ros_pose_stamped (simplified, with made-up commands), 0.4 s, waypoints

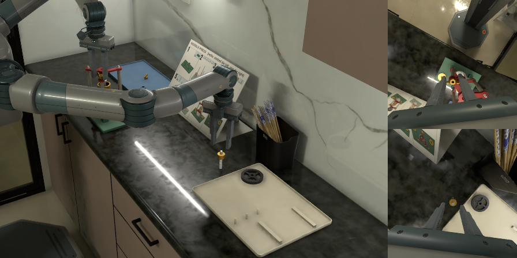R 696 -520 115, 0 1 -100, 50 -87 -1, 47. L 462 -13 229, 0 0 -100, -60 80 1, 38. Base. Camera -241 -1807 1140, 46 72 -52, 85 -53 1
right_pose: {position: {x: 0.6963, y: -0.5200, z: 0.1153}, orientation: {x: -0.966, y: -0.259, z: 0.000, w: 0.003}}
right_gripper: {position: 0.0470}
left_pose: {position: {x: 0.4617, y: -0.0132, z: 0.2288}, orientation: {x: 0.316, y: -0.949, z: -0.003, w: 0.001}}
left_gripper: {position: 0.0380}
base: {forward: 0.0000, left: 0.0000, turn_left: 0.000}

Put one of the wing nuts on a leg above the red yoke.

right_pose: {position: {x: 0.6969, y: -0.5200, z: 0.1149}, orientation: {x: -0.966, y: -0.258, z: 0.001, w: 0.003}}
left_pose: {position: {x: 0.4603, y: -0.0108, z: 0.2270}, orientation: {x: 0.144, y: -0.990, z: 0.003, w: 0.001}}
left_gripper: {position: 0.0000}
base: {forward: 0.0000, left: 0.0001, turn_left: 0.001}
